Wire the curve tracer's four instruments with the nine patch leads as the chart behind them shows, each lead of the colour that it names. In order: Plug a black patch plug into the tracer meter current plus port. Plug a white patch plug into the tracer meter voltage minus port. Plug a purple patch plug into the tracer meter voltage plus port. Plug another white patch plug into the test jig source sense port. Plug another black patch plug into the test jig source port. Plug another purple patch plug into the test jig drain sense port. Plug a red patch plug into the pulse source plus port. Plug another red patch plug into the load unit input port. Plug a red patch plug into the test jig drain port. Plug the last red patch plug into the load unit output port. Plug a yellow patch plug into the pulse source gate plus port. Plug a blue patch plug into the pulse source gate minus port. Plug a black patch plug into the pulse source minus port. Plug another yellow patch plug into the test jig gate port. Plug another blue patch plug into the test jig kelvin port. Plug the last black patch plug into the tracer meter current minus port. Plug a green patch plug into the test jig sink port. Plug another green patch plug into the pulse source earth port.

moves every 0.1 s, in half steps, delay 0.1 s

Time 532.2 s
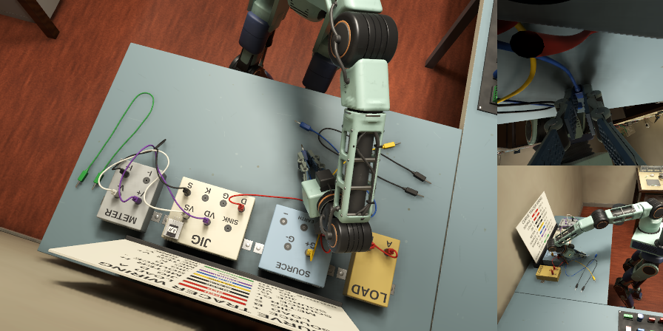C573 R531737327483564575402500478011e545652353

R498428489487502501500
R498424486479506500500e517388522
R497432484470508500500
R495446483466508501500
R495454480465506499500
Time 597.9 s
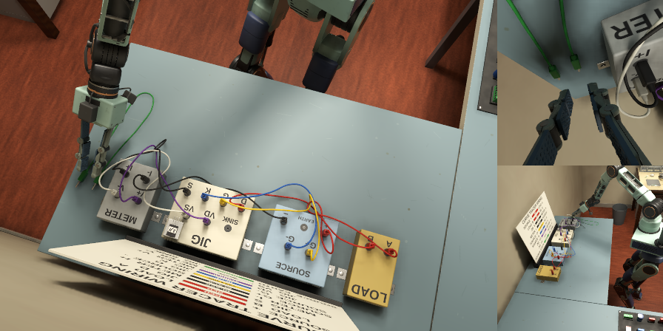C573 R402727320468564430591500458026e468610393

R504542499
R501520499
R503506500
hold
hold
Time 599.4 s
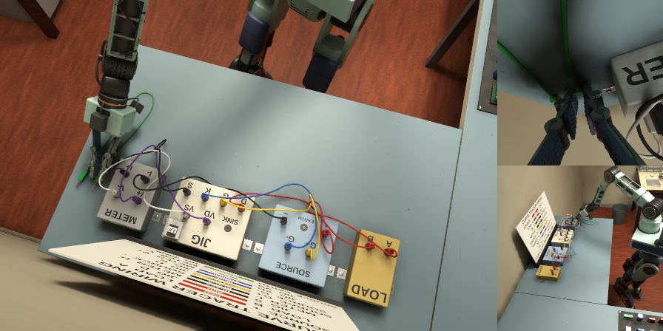C573 R403737320468564430591500458011e466618389

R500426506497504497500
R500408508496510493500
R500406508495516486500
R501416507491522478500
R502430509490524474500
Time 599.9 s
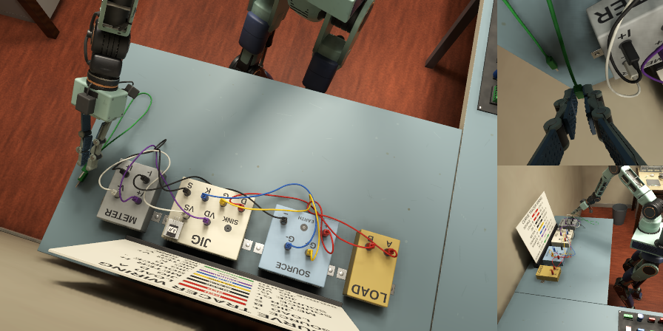C573 R403716322466564431586492450012e471603396

R504440507490526474500
R508442509490526474500e512458543
R514444509490526474500e513460545
R516444512490526474500e517460543
R522448513490528474500e522462542
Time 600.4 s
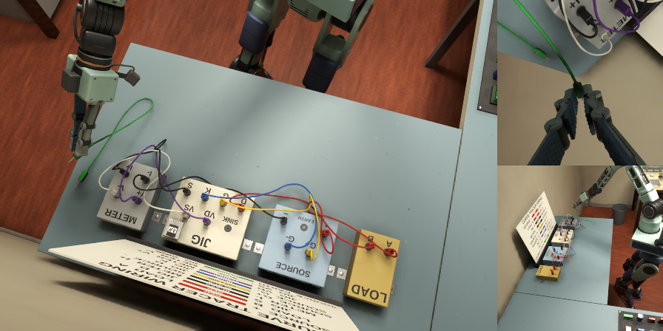C573 R406700325465566434566467433011e475590408

R529452514490526474500
R536458516490526474500
R543466518490526474500
R549474518490526474500
R551484518491526475500
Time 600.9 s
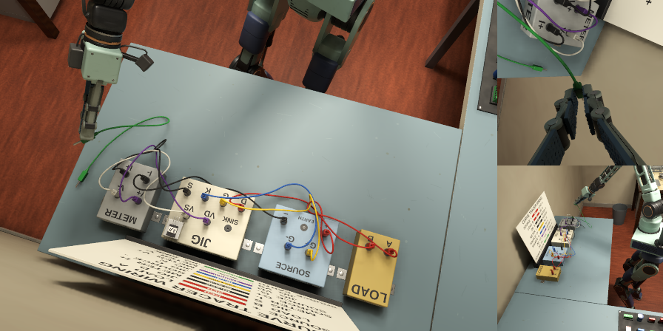C573 R415688330465569436537448423011e483580418

R554492519491526475500
R557498516490526474500
R557500513490526474500
R559502509490526474500
R559502500491526475500
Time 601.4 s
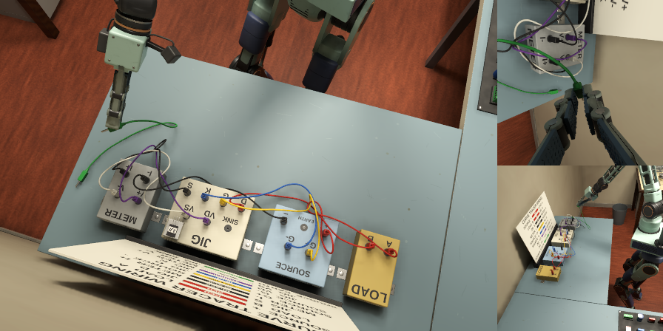C573 R430686334466571438504435424011e493573422

R558500493493526474500
R557500486492526473500
R555500480490526474500
R554500473490526474500
R551500470491526475500
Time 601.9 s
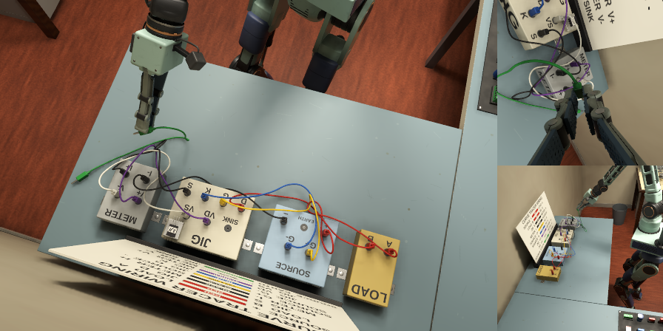C573 R446686331468574440469432433011e501570421

R547498466491526475500
R546498461490526474500
R543498459490526474500
R541500458491526475500
R538498455490526477500
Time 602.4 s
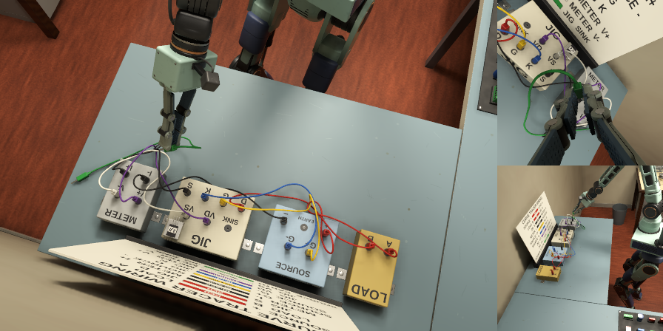C573 R458685321471576441438439451011e507570416

R538498455489526475500
R538498453489526475500
R538500453491526475500
R535500452491528475500
R534502454489528475500
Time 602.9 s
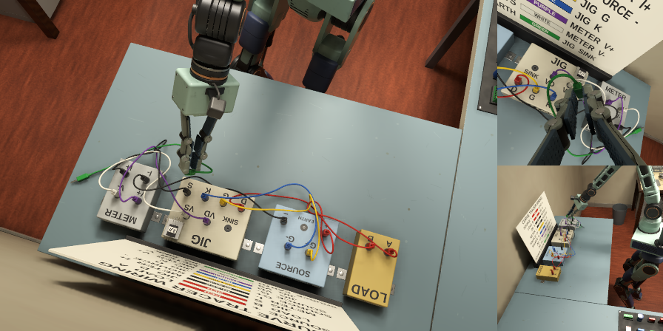C573 R469685308474577441416452474011e511571409

R537508454489526475500
R535512455489526475500
R535516455490526474500
R535524458490526474500
R530532462490526477500
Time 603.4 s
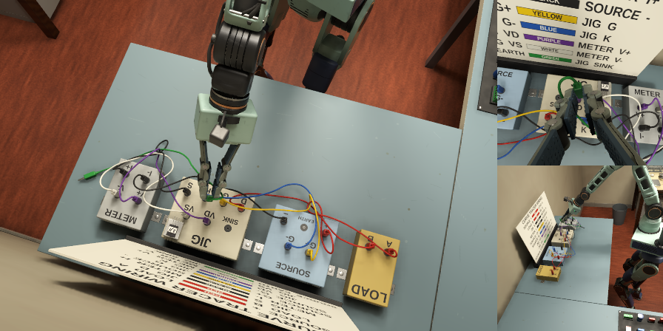C573 R478688296478577440404474501011e515575399

R526542466490526477500
R521552473490526474500
R517564480490524477500
R509576486492518483500
R507574493496512490500
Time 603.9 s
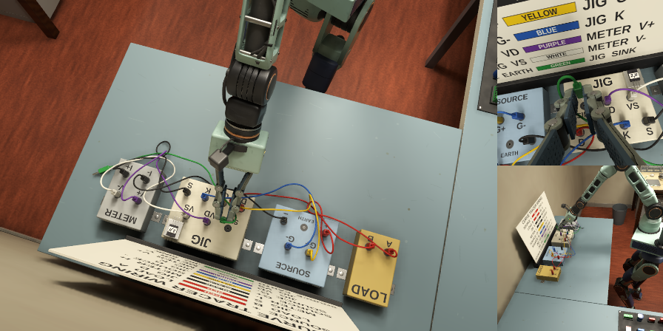C573 R484702288481576438403496526011e515582388

R501560499
R501538501
R500516503499500499500
hold
R500500500
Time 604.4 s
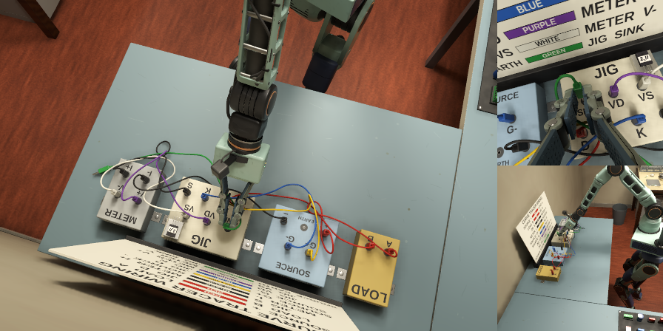C573 R485714288481576438405500530011e511590380

hold
hold
hold
R500508503487500506500e483508496
R500518506472500511500e469522490
R500522508467502511500e469534480
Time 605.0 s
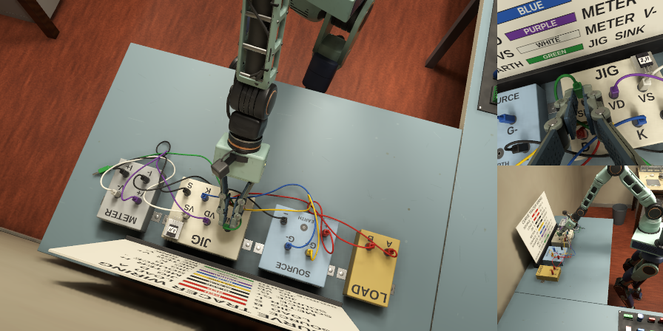C573 R485714288480574435404500529011e509590380

R504518507468500510500
R504510504481500506500
R501504501493500501500
hold
hold
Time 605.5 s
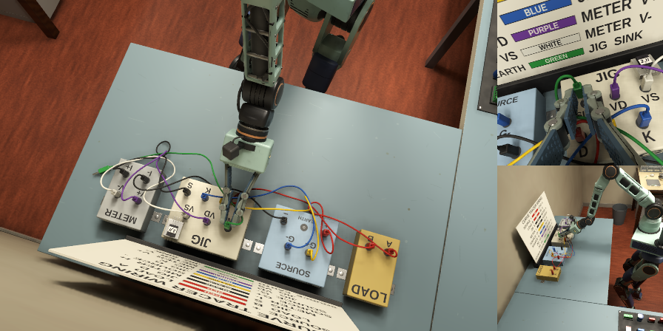C573 R485718289475557422405500530011e504597376

R499508501
R497512503
R497516503
R499518501
R500522500
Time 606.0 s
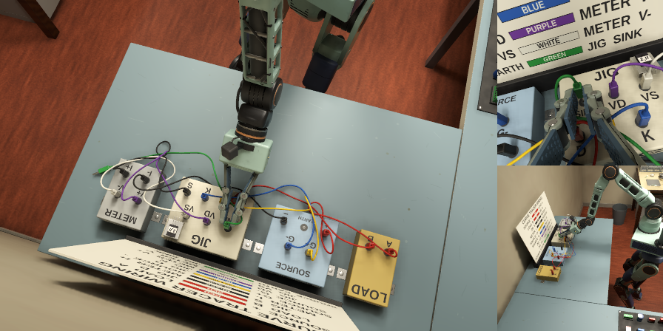C573 R485719289475557421405500530011e503598375

R501524501500500500500
hold
hold
hold
R504508502
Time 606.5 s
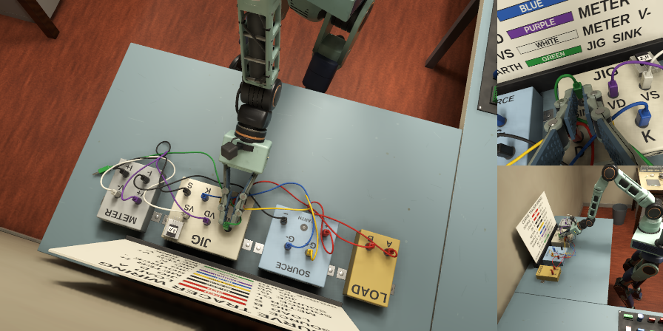C573 R484720289475555420405500530011e502600374

R504498502
R504496502504500499500
R504498502504500499500
hold
hold
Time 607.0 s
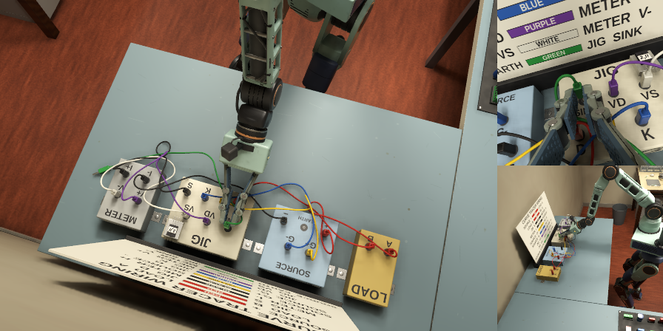C573 R485719289475558422405500530011e503598376

hold
R501502499
hold
R501506499501500499500
R501510499
R503516500
R503520500
R503518503
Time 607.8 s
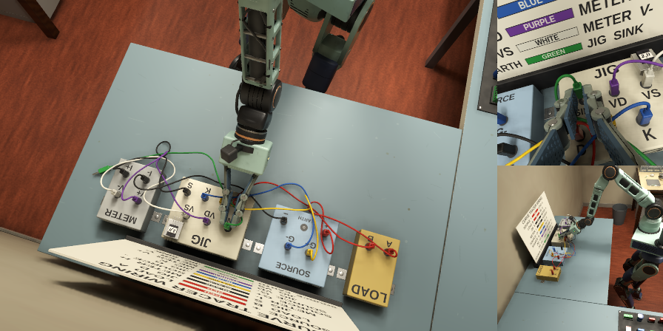C573 R485720289476559423405500530011e503598375

hold
hold
hold
hold
R503512500506500500500
R501510499510500499500
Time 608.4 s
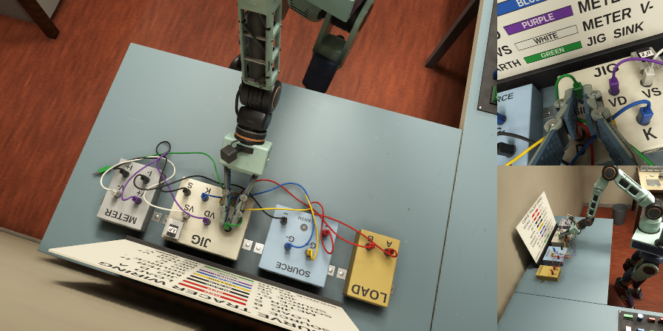C573 R485721289476559423405500530011e503599375

R501512499510500496500
R501512499509500498500
hold
R503510500
R503510500501500499500
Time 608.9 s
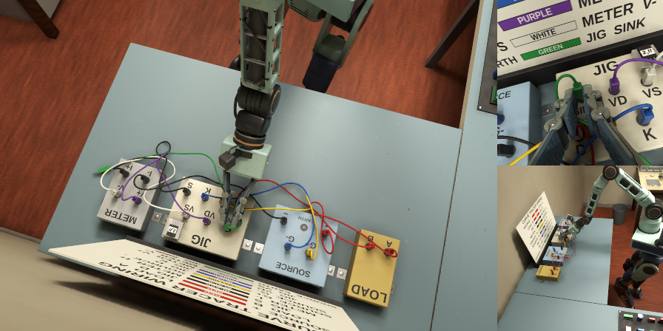C573 R485722288477564427405500530011e505597375

hold
hold
R501506501
R501504501500500500510
R501502501500500500508
hold
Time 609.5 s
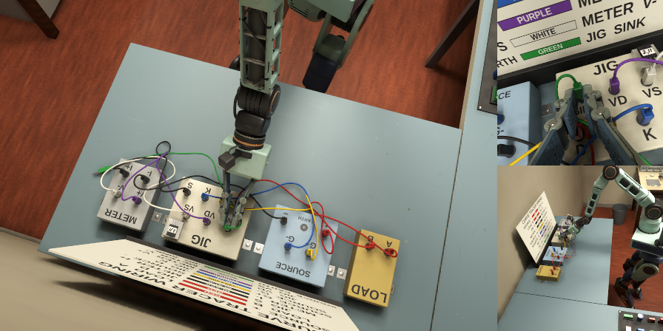C573 R485722288477564427405500530011e505597376

hold
R501504501501500499500
R500500500510500496500
R500496500517500495500
R499498499522500494500
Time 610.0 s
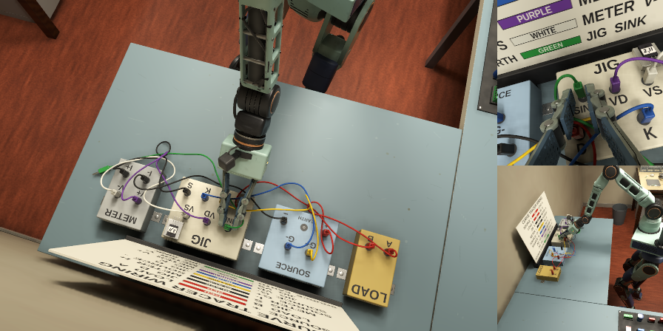C573 R485722288478567429405500530019e505596376

R499500496519500494500
R497498494510502496500
hold
R500500500
R497500500500500500481
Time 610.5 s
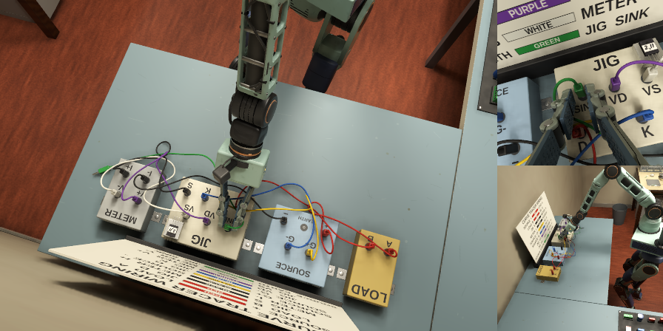C573 R485721288480576438405500531019e509594377

hold
hold
hold
hold
hold
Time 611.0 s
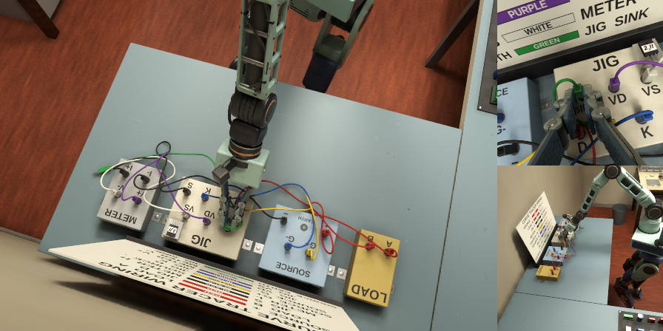C573 R485721288480576438405500531011e509594377

hold
hold
R500510500
R501518499
R501526499503500500500
R501532499504500499500
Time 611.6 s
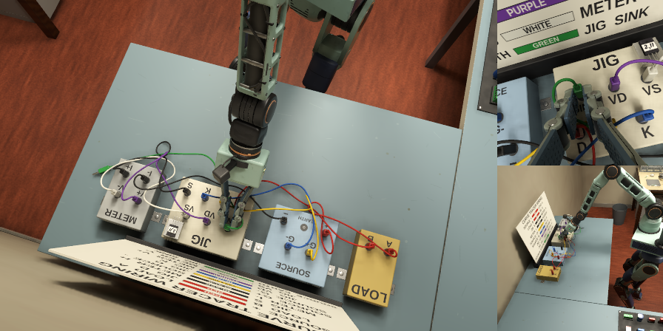C573 R485722288480576438405500531011e508595376

R500536497506500497500
R500536497506498497500
hold
hold
R503522497
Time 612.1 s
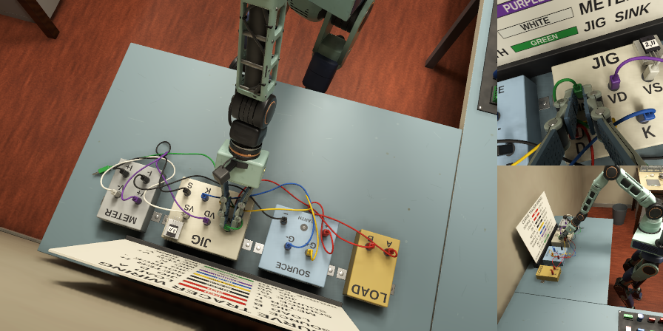C573 R484724288480576438405500530011e507597375

R503510497504500499500
R501500499
R501496499
R501496499500500500500
hold
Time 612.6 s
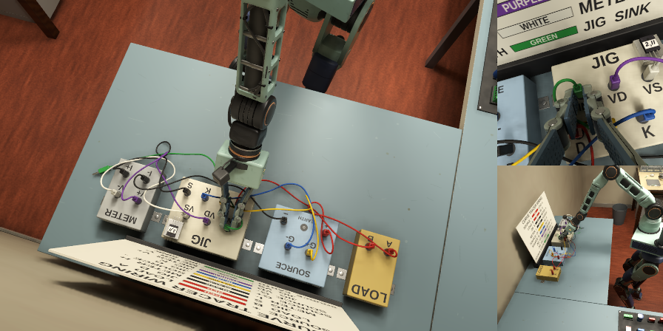C573 R484723288480577439405500531011e508596376

hold
R501498499500500500515
hold
R501498499
hold
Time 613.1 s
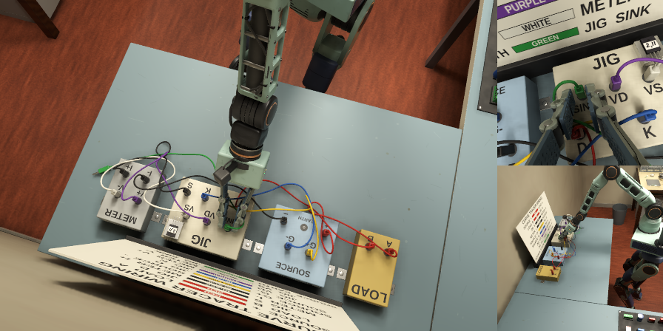C573 R485723287480576439405500531025e509596375

R500498503
R504476513
R506448527
R502424541501496501500
R496416549504494504500
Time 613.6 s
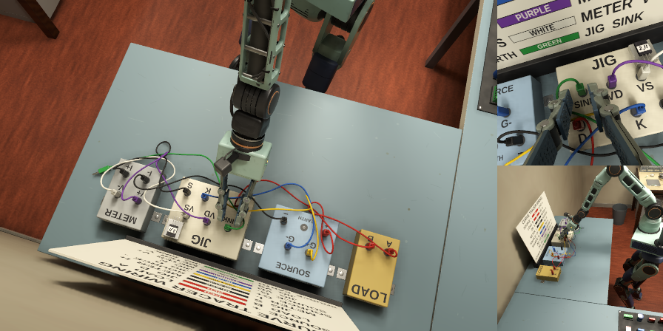C573 R486715291480576439405500530026e510591380

R488430546511486512500
R481452539516478518500
R476470530519474521500
R473478527520474522500
R470482524519474524500
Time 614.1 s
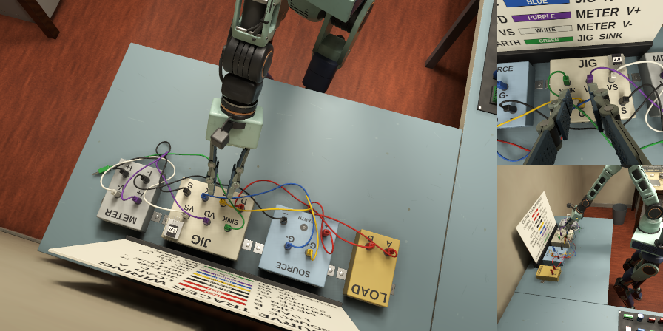C573 R481701302479580444402483512026e515578394

R470484524517474522500
R468488524519474521500
R466490522519474521500
R465494521517474522500
R462494521517474522500
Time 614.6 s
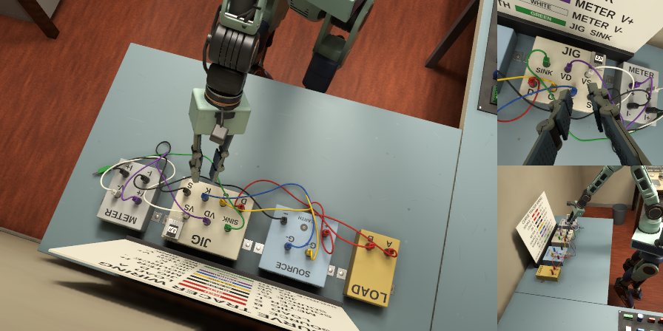C573 R472697309475584453408464484026e516576397

R465496521519474521500
R464498519519474521500
R461500519517474522500
R461500519519474524500
R464500519517474522500
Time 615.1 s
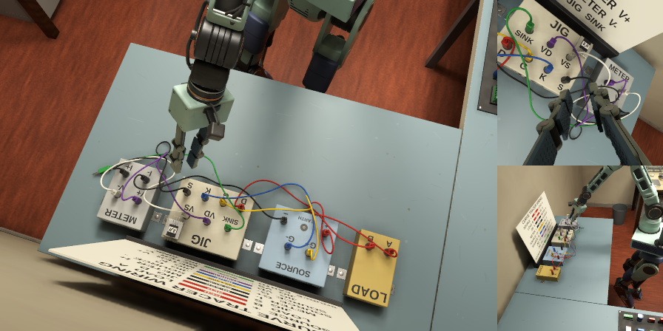C573 R462696314468586460425451455026e515576398

R462500518517474522500
R462502518517476522500
R462502518517474522500
R465500518517474522500
R461500519517474522500
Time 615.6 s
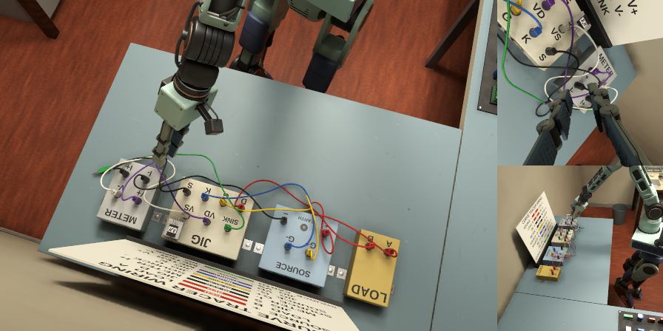C573 R452696319459584465450448431026e516577396

R462500518519474521500
R462500518520474522500
R461500519519476524500
R464500519517474522500
R462500518517474522500
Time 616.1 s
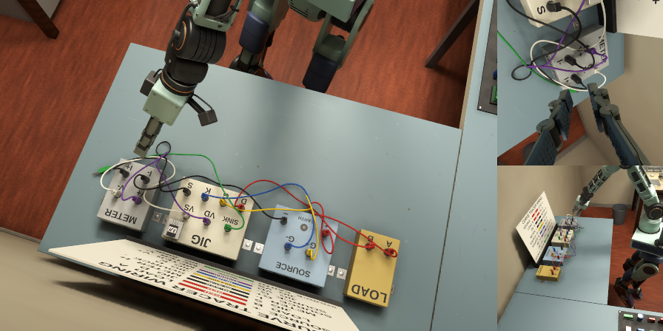C573 R441697324450581469480454414026e518578393

R461500519517474522500
R464500516517474522500
R462500518517476522500
R462500518519474524500
R461498516519474524500
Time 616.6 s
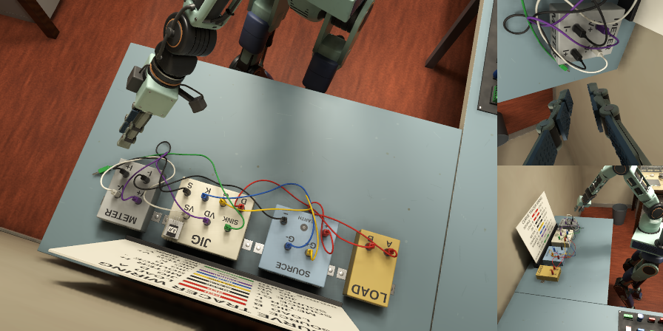C573 R431697329442575468511468406026e524583385

R461498516517474522500
R462500518517474522500e543560446
R461500519519474524500
R458498519517476522500
R446498524515478519500
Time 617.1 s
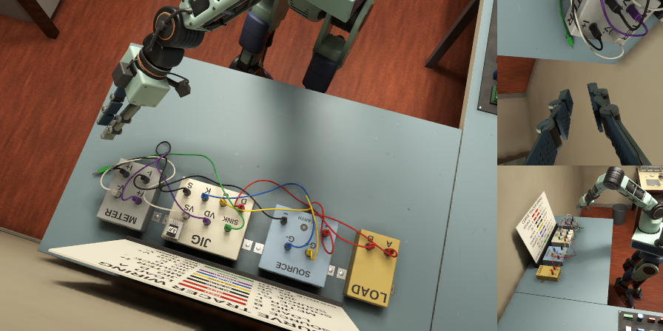C573 R421697334436568465539490408026e536597371

R442502528512482516500
R461502519505490509500
hold
hold
hold
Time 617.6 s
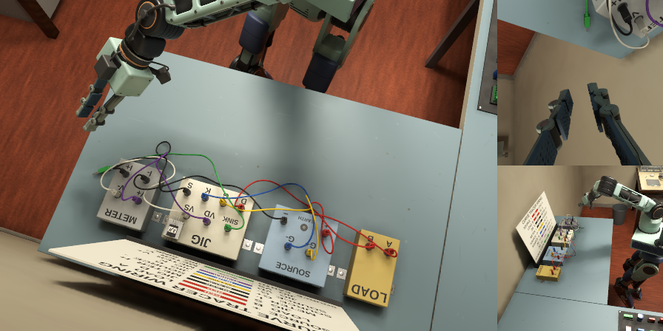C573 R411697339434564462549499413026e534608363

R489526491500492500506
R477552483500482500500
R473568479500474500500
R477570477500468500500
R481572476500464500500
